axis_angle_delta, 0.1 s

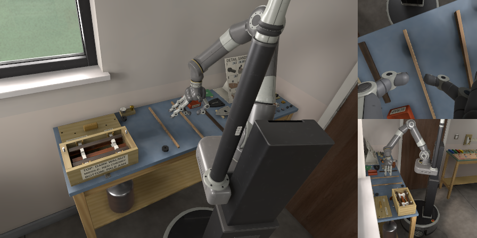R 463 122 94, -12 -5 -99, -3 100 -4, 29, tips 0 -29 158, 30 124 158, 0 23 160, -30 125 157. Base. Camera -500 416 866, 75 -17 -63, -13 -99 11

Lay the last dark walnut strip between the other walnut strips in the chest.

position: 0.9 -5.1 -1.4; rotation: 0.22 -0.34 0.91 6.6; gripper: 2.8; thumb: 0.0 0.2 -0.1; index: 0.0 0.1 -0.1; middle: 0.0 0.2 0.0; ring: 0.0 0.0 0.0
base: 0.0 0.0 0.0
